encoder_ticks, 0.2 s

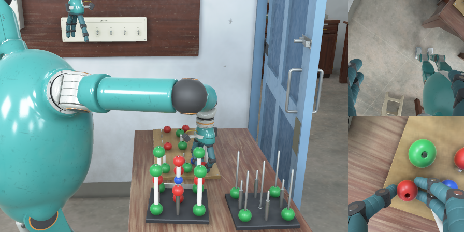R joints 77 83 -80 111 90 -71 -37, 414 -340 22, -1 0 -100, 15 99 -1, 24, tips 0 -20 145, 12 20 146, -12 20 147. L joints 15 134 24 105 -39 100 -58, 295 326 389, 0 0 -100, 0 -100 0, 126, tips 0 75 145, 12 -74 147, -12 -74 147. Torso joints 478. Base. Camera -439 -1275 657, 58 74 -34, 79 -61 1
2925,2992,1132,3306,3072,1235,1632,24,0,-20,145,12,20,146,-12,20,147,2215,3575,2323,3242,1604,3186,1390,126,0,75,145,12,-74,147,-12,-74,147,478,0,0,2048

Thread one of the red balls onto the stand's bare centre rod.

2953,3019,1156,3316,3109,1194,1613,9,0,-13,143,12,15,145,-12,14,145,2216,3575,2323,3242,1604,3186,1391,126,0,75,145,12,-74,147,-12,-74,147,478,0,0,2048
